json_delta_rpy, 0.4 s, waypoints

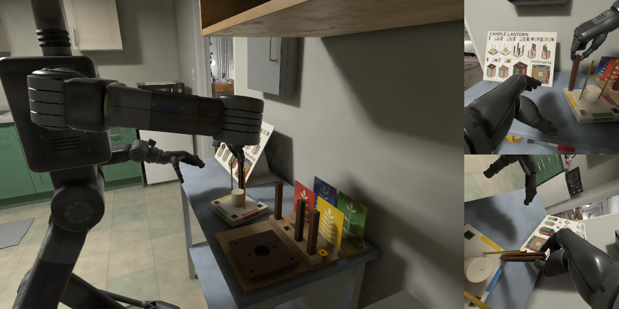R 504 41 179, 42 8 -91, -13 99 2, 3, tips 16 35 124, 16 61 125, 7 45 63, -10 42 56, -22 42 51. L 340 155 111, 46 -52 -71, -88 -39 -28, 96, tips 15 12 123, 21 -106 124, 4 -106 125, -13 -107 122, -28 -104 102. Base. Camera 94 -794 540, 38 86 -35, 91 -42 -2

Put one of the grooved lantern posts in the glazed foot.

{"right": {"position": {"x": -0.1, "y": -2.5, "z": -5.1}, "rotation": {"roll": 1.9, "pitch": 0.1, "yaw": -0.9}, "grip": 0.00, "thumb": {"thumb_x": 3.8, "thumb_y": 27.7, "thumb_z": -12.8}, "index": {"index_x": 4.5, "index_y": -28.1, "index_z": -13.1}, "middle": {"middle_x": 0.0, "middle_y": -0.5, "middle_z": 0.3}, "ring": {"ring_x": -0.1, "ring_y": 0.2, "ring_z": -0.1}, "little": {"little_x": 0.7, "little_y": -1.0, "little_z": 0.7}}, "left": {"position": {"x": 0.1, "y": -0.5, "z": 0.1}, "rotation": {"roll": -0.4, "pitch": -0.3, "yaw": 0.1}}, "base": {"forward": 0.1, "left": 0.2, "turn_left": 0.0}}
